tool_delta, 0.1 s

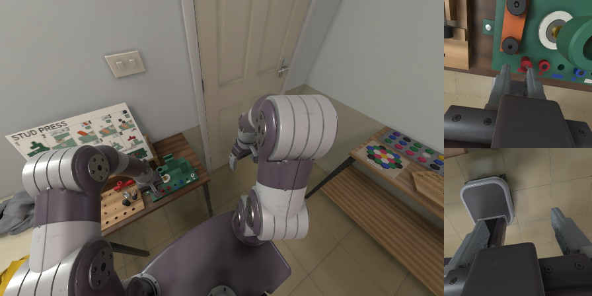R 91 543 369, 0 100 0, 86 0 52, 94. L -316 684 303, -5 100 8, 85 0 52, 24. Base. Camera 738, 0 77 64, 100 0 0

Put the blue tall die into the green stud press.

R500500500500500500500 L498453495500500500500 B500500500
